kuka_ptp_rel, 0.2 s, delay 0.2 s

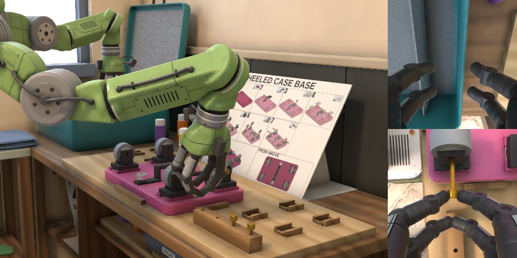R joints 35 -5 45 65 130 158 85, 432 -355 88, 0 35 -94, 100 -3 -1, 8, tips 18 -10 146, 18 13 146, -18 4 143, -18 -6 143. L joints 23 35 33 34 134 128 -159, 607 424 156, 0 0 -100, -1 -100 0, 43, tips 18 30 146, 18 -29 146, -18 -29 146, -18 29 146. Torso joints 762. Base. Camera -134 -1233 404, 53 83 -19, 84 -54 0

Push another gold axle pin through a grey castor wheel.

R: PTP_REL {A1 -0.23, A2 -0.19, A3 -0.22, A4 0.44, A5 0.13, A6 -0.10, A7 0.33}
R: GRIP(0.0)
L: GRIP(43.1)
